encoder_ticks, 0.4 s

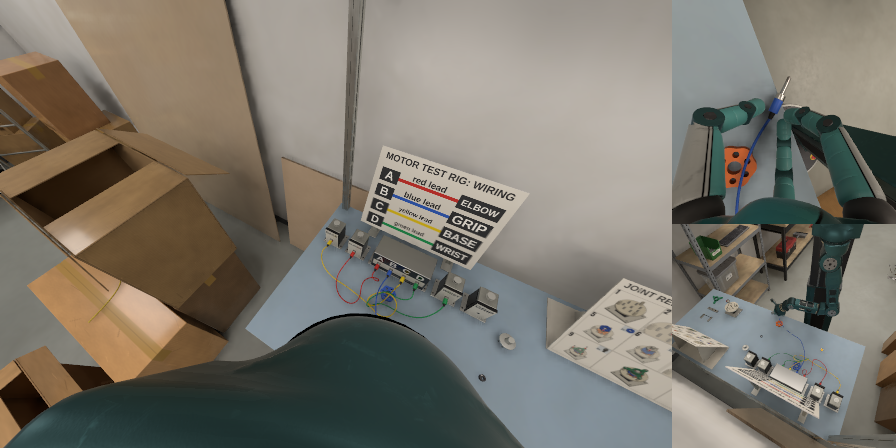R joints 87 -18 116 -6 -49 144, 18 -308 38, -45 -24 -86, -48 88 0, 17, tips 0 -34 153, 7 4 152, -7 4 152. Torso joints 716. Base. Camera 100 21 822, 57 17 -81, 29 -96 0
3042,1839,3370,1985,1488,3689,17,0,-34,153,7,4,152,-7,4,152,716,0,0,2048

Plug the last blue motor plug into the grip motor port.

3076,1850,3311,2025,1537,3649,15,0,-34,153,6,3,151,-6,3,151,716,0,0,2048
